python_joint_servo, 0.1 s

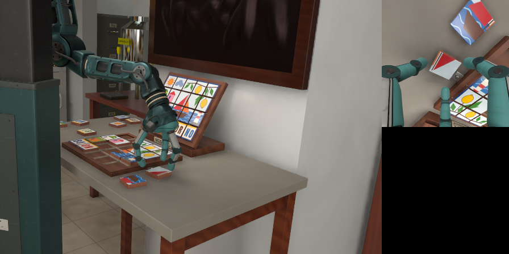R joints 98 3 84 -17 -51 -152, 2 -375 842, 1 0 -100, 49 87 0, 74, tips 0 -45 152, 39 23 152, -39 22 153. Torso joints 822. Base. Camera -957 -653 1195, 95 19 -24, 21 -97 6
arm.servo_j([1.713, 0.060, 1.473, -0.299, -0.890, -2.657])
arm.gripper.move(0.074)
arm.move_thumb(0.000, -0.045, 0.152)
arm.move_index(0.039, 0.023, 0.152)
arm.move_middle(-0.039, 0.022, 0.153)
torso.move(0.822)
base.move(0.000, 0.000, 0.000)

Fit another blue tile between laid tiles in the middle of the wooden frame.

arm.servo_j([1.712, 0.060, 1.466, -0.301, -0.874, -2.665])
arm.move_index(0.039, 0.022, 0.153)
arm.move_middle(-0.039, 0.023, 0.153)
